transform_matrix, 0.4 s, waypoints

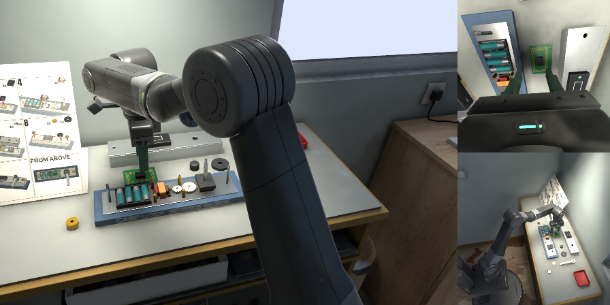R 643 205 79, 1 0 -100, 100 0 1, 50. Base. Camera -51 255 587, 76 -29 -58, -31 -95 7
matrix: 0.002 1.000 0.008 0.643 1.000 -0.002 0.001 0.205 0.001 0.008 -1.000 0.079; gripper: 0.050
base: 0.000 0.000 0.000

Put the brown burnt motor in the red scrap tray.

matrix: 0.002 1.000 0.006 0.569 1.000 -0.002 0.001 0.178 0.001 0.006 -1.000 0.095
